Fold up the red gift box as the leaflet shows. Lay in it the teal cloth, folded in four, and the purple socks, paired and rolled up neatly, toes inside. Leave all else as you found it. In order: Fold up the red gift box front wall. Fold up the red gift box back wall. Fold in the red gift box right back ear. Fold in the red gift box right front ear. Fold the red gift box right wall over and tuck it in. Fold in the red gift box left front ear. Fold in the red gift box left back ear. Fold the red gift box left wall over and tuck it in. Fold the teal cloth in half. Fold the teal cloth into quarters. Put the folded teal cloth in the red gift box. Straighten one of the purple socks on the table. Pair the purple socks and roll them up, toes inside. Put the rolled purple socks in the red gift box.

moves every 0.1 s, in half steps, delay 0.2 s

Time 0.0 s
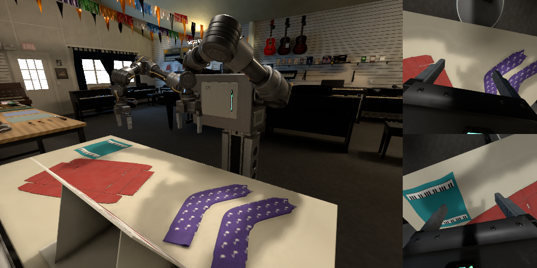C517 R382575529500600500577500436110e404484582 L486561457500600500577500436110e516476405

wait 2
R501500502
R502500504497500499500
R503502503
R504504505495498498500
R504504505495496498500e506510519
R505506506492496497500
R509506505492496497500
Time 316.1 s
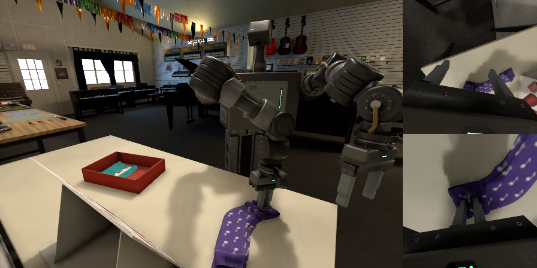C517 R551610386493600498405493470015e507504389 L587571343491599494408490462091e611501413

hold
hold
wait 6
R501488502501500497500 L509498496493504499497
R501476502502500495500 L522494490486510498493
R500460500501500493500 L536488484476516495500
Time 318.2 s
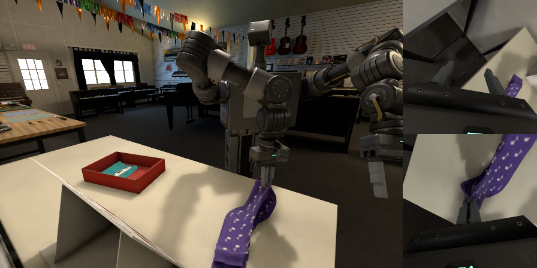C517 R550584381500600500403500477004e497486395 L603564335490583445401491505072e650484415

R499454474500518500500 L505490502479526479500e518494505
R498454472500520500500 L505488502480526476500e518496505
R498456470500520500500 L503490503480526476500
R498456466500518500500 L503490503480526476500
R497458464500518500500 L502490505480526476496
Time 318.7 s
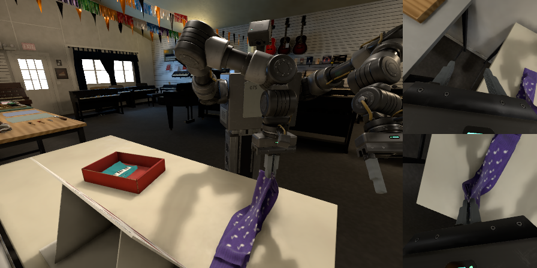C517 R550572374500600500400500491004e497480397 L605561335490574433405513528069e655482417

R499458463500520500500 L502490505481526478500e518496505
R496460462500520500500 L502492504481526478495e526506504
R498462461500520500500 L500492504481528478500e527512501
R497464460500520500500 L498492505480528476500e531516501
R496464458498522501500 L494490507479526477500e527512501
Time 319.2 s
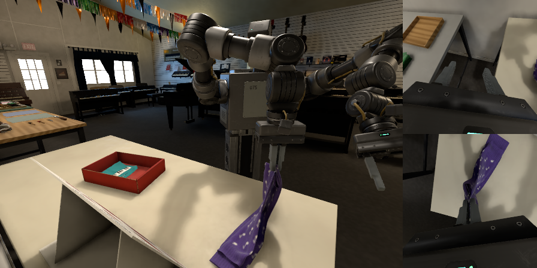C517 R549561364500600500400500510004e499476399 L605558336487563423420540546064e659481418

R496466458498522501500 L493492508479526477500
R498468457500522500500 L493494508481526478500e520504504
R497468455500520500500 L493494508481526478497e529518502
R498474457500518500500 L492494506482524480500e527518501
R500478461498518501500e537492505 L490496507483522481500e519510503
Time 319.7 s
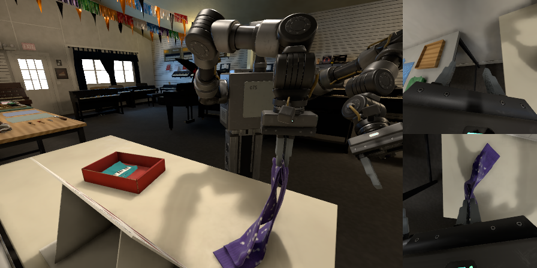C517 R548553354501600500403500526004e506474400 L603557338481553417440561553064e665484418

R498484470500514500500 L492498506486518484500e514508502
R496486477500510500500 L492498506491512489500e515514500
L495496504495506494500
R500498496
hold
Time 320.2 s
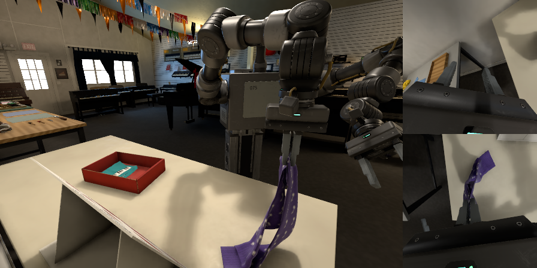C517 R548549347500600500407500536004e514473400 L601556339476547415456573553061e669487418

L500500500
hold
hold
R500500500498502501500
hold
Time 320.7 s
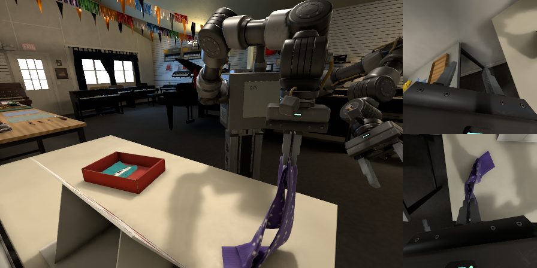C517 R548549347500600500407500536004e514473400 L601556339476547415456573553061e669487418

hold
hold
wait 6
L496500502498504495500
L494500505494508487500
L489500509490514478500e501508497
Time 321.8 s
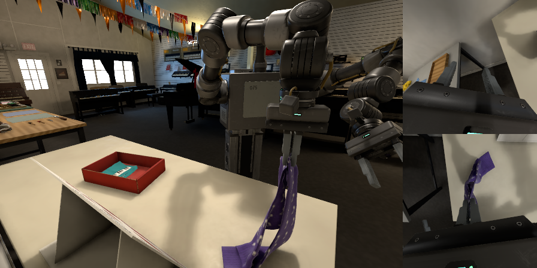C517 R548549347500600500407500537004e514473400 L601556339475547415457573553061e669487418

L485500511487516471500e500510496
L483500512485518467500
L482500513485518467500
L480500514485518467500e483494497
L481500515486518469500e494508496
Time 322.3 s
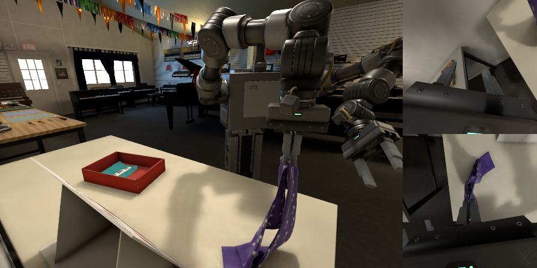C517 R548549347500600500407500537004e514473400 L598556342474543413484586548061e666487418

L481500515485518467500e491506495
L481500515485518467500
L476498515485518467500e479492496
L474500516485518467500e489506494
L474500516486516469500e489506494
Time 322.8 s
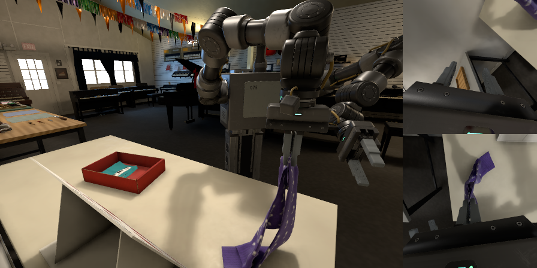C517 R548549347500600500407500536004e514473400 L593556346472540412517592536061e663486417

L475500518488518468500
L475500518487518466500
L475498518485518467500
L473498519485518467500
L473498519485516467500
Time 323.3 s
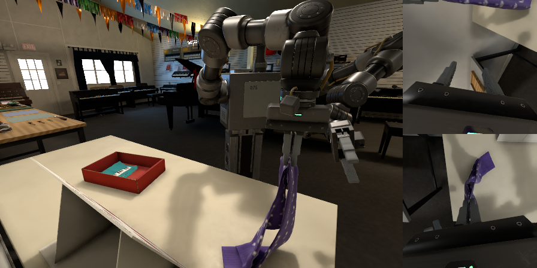C517 R548549347500600500407500536004e514473400 L586556350470537412547586520061e657485416

L471500518485516467500
L469500518485516467500
L469500518487516466500
L467500519487514466500
L465498520487514466500
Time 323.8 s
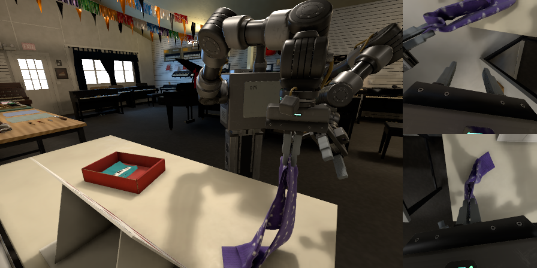C517 R548549347500600500407500537004e514473400 L579556355467535412572570501061e646480416

L462500522486516465500
L461500520487516466500
L459500521487516466500
L455500522487514466500
L453498523484514465500e436498509
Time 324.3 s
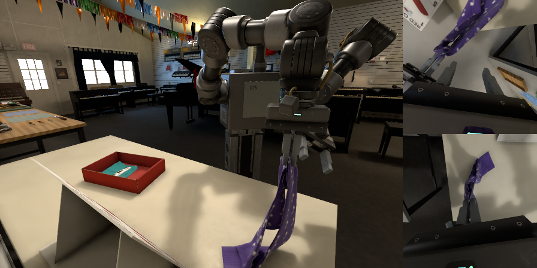C517 R548549347500600500407500537004e514473400 L569556360466535413588545483061e631476418

L451498522486514469500e445508505
L452500520489512472500e451508504
L459500516492508477500e460506505
L468500512493506484500e470510502
L484500507496504491500e485508500
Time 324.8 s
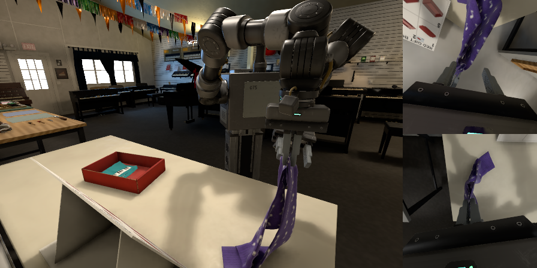C517 R548549347500600500407500537004e514473400 L557556365465534413594518470061e618476420

hold
hold
hold
hold
hold
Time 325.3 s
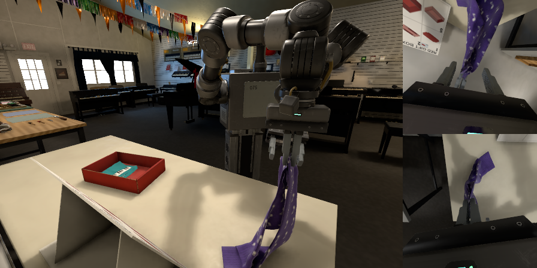C517 R548549347500600500407500537004e514473400 L555556366465534413594514468061e616477420

L497506499501498502490
L497516497502498504472
L490524492503496507500
L485528482504496509477
L482526475502496510500
L482520471502496510500
